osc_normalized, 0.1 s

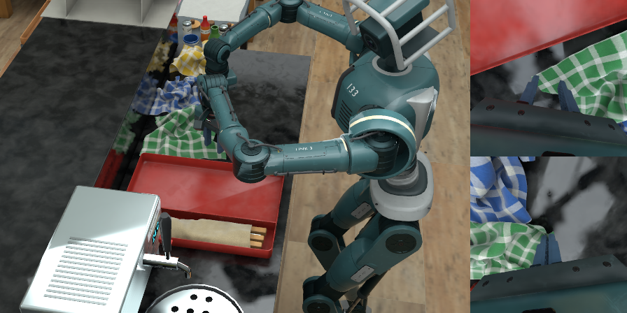R 509 -119 39, 1 0 -100, -86 -51 0, 3. L 486 51 40, 1 0 -100, 85 -53 1, 39. Base. Camera 204 1533 1359, 11 -73 -67, -99 -16 1

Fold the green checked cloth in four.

[0.000, 0.000, 0.000, 0.000, 0.000, 0.000, 0.93, -0.018, -0.002, -0.004, 0.000, -0.001, 0.043, 0.30, 0.000, 0.000, 0.000]
